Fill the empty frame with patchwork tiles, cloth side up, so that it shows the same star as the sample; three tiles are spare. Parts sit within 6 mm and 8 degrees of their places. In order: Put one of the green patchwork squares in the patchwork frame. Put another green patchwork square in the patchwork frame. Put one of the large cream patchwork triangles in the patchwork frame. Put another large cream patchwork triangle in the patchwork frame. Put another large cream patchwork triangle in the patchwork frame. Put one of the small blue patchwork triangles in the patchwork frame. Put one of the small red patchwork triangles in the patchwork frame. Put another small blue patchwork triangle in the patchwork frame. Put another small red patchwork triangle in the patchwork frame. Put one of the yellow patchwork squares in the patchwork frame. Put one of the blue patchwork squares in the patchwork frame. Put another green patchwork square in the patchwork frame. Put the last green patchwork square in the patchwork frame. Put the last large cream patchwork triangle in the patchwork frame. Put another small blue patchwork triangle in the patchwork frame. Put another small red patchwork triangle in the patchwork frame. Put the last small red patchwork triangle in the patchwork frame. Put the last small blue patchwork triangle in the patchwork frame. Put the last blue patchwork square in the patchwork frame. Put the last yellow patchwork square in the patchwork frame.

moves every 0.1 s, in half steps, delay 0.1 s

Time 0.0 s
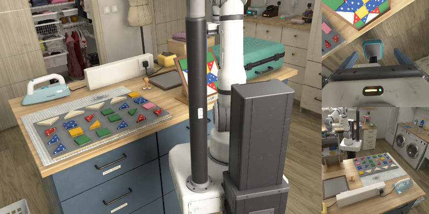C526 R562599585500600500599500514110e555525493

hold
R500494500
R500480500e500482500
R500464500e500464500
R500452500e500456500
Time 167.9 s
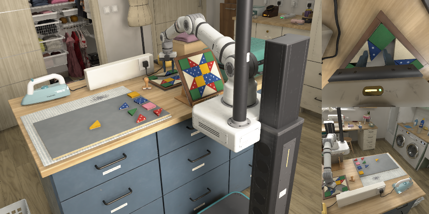C526 R504667716500600500598500481045e540575636

R488466415500516500500
R486478389500522500500
R483486375498526499500
R483492373498528499500
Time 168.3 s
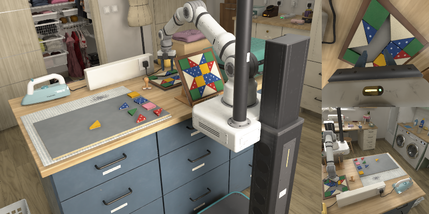C526 R502660699500600500595501470052e540557626

R481498374498528499500
R479498374498528499500
R474500374498524499500
R470500375500516500500
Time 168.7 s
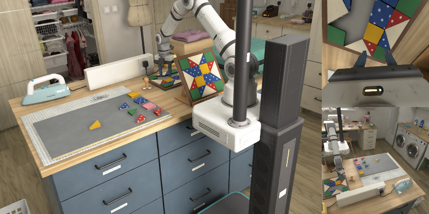C526 R497659671500600500587500450052e538541611

R467500378500498500500
R464500379498476499500
R464502386498452499500
R465502390500436500500
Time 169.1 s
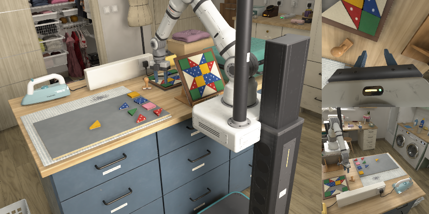C526 R490659645500600500587500451052e534533598

R472502388499430502500
R480502383497434501500
R488502379498452499500
R493502375498474499500
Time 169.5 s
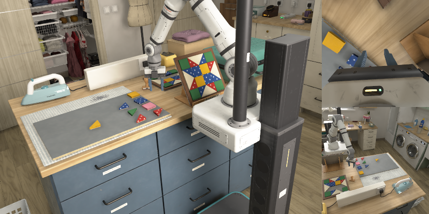C526 R484660620500600500600500498052e531528585

R498502372500502500500
R502502375500526500500
R503500384498542499500
R502500399497548501500
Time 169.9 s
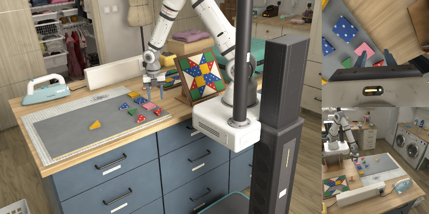C526 R484660592500600501600500501052e531523571

R501500426497538501500
R499502455498524499500
R498500480500512500500
hold
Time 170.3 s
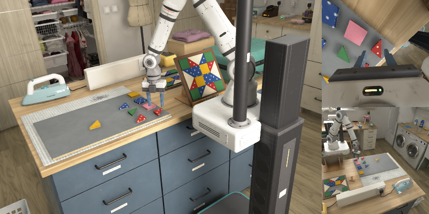C526 R484660575500600500597500474052e531522563

hold
hold
hold
hold
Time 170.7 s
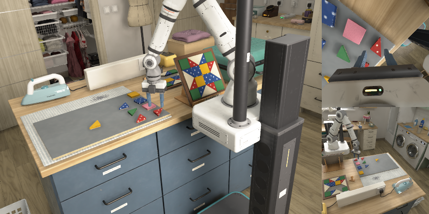C526 R484660575500600500596500473052e531521562

R502516501
R502532501
R500538500498502499500
R500536500498502499480
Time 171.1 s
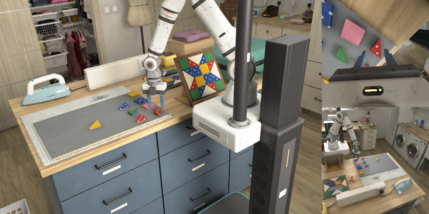C526 R484664575500600500596500473052e528523563

R500524500500500500500
R500510500
hold
hold
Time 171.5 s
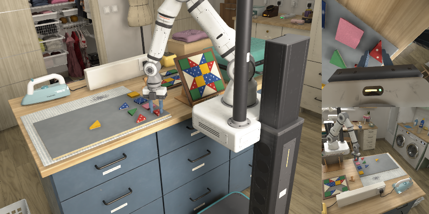C526 R484669575500600500596500472038e524526564

hold
hold
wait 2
R500484500
R500468506
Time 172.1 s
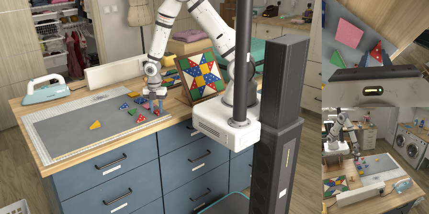C526 R484669575500600500596500472035e524526564

R500460530500502500500
R496460560500504500500
R490468594500508500500
R490480619500510500500
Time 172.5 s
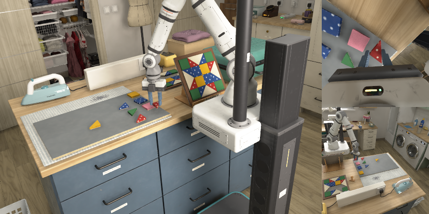C526 R483660584500600499595500470035e530523566

R492490631501510498500
R494496631503510499500
R503500630502510501500
R515500631502508501500
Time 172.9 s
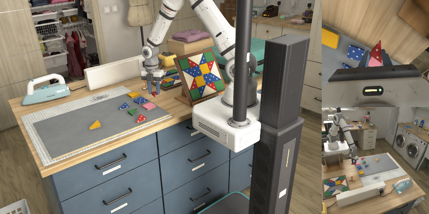C526 R482658612500600499593500463035e531526579

R526498630502508501500
R535498629500510500500
R543498625501514498500
R546498622503512499500
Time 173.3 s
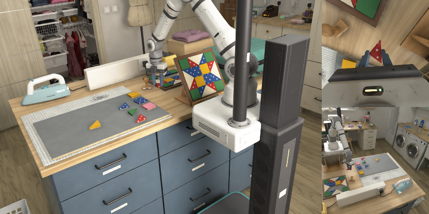C526 R488658640500600499590500456035e533531594

R549498621502500501500
R548498623502484501500
R547496625500468500500
R545496624501458498500
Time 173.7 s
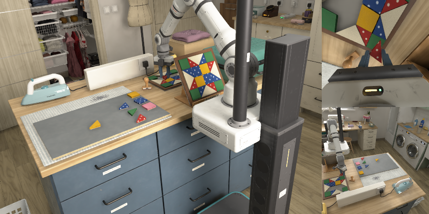C526 R498658667500600499592500460035e538537607

R543496625503464499500
R541496625502476501500
R537496617502492501500
R532496602502502501500
